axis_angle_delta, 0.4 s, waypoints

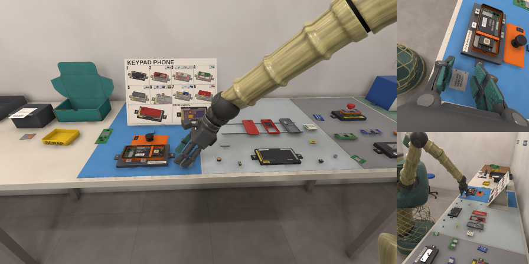R 629 -121 35, 14 56 -81, 97 -25 0, 46. Base. Camera 136 -27 470, 79 -24 -56, -29 -96 0

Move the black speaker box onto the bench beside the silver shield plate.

position: 3.3 4.6 4.1; rotation: 0.06 -1.00 0.00 0.1; gripper: 4.5
base: 0.0 0.0 0.0
